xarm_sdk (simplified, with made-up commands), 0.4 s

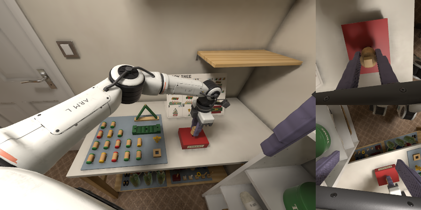R 310 -200 384, 0 0 -100, 0 100 0, 128. L 534 -39 94, 0 -1 -100, -91 -42 0, 32. Base. Head 20 41. Camera 149 29 570, 71 26 -66, 35 -94 0
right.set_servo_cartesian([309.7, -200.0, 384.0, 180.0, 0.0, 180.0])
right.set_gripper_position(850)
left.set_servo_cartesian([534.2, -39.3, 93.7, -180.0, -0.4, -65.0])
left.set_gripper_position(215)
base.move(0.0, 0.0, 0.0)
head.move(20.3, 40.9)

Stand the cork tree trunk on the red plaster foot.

right.set_servo_cartesian([309.9, -200.3, 383.8, 180.0, 0.0, 180.0])
left.set_servo_cartesian([536.4, -41.9, 83.2, -180.0, -0.4, -65.0])
left.set_gripper_position(139)
base.move(-0.2, 0.0, 0.0)
